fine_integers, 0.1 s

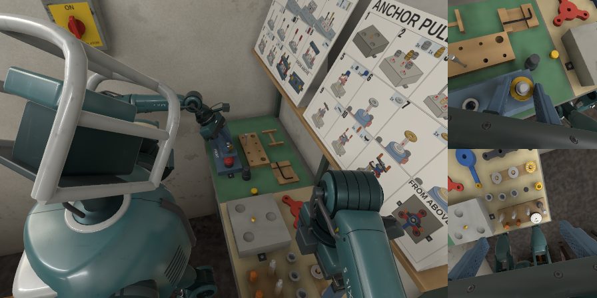R 383 -97 1122, 0 0 -100, 0 -100 0, 110. L 308 429 953, 51 -26 -82, -46 -89 0, 35. Base. Camera 202 -268 1605, 9 72 -69, 99 -16 -3
38291,-9700,112245,-31411,27,-1,11000,30801,42861,95341,27896,-6788,8728,3520,0,0,0

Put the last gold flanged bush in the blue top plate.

38302,-9676,112196,-31410,25,-3,11000,30744,42780,94543,27906,-6800,8682,2319,-3,4,1
